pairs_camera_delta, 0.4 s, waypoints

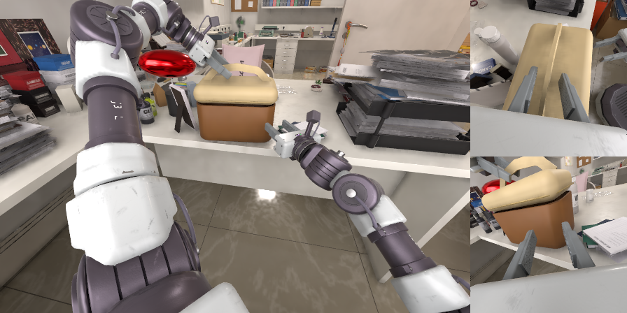R 123 -97 594, -34 -55 76, 94 -20 27, 48. L -16 -280 651, 75 46 47, -6 76 -65, 40. Camera 371, 0 -81 -58

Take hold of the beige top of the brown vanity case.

R: position x=+0 y=+0 z=+0 | L: position x=-1 y=+0 z=+0 grip=-16
